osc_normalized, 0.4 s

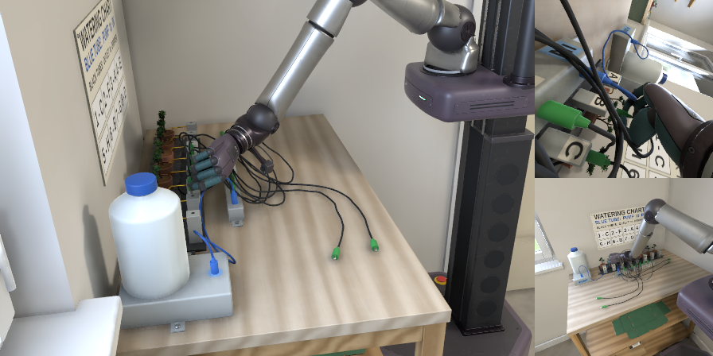R 744 273 963, 93 5 -35, -4 100 4, 2, tips 18 34 106, 18 57 108, 6 45 62, -10 43 55, -22 42 51. Base. Camera 682 1354 1493, -9 -89 -44, -99 13 -5

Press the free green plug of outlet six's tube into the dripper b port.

[0.000, 0.001, -0.036, 0.000, 0.000, 0.000, 1.00, 0.000, 0.000, 0.000, 0.000, 0.000, 0.000, 0.000, 0.000, 0.000, 0.000, 0.000, 0.000, 0.000, 0.000, 0.000, 0.000, 0.000, 0.000]
